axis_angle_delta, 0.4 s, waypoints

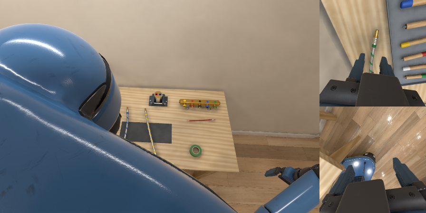R 473 -321 88, 0 0 -100, 0 -100 0, 94. L 230 721 74, 0 0 -100, -97 -26 0, 38. Base. Head 42 60. Camera 80 44 852, 37 33 -87, 67 -75 0

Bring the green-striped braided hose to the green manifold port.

right position: 0.0 0.0 -0.6
left position: 0.0 0.0 -0.6; gripper: 3.8
base: 0.0 0.0 0.0
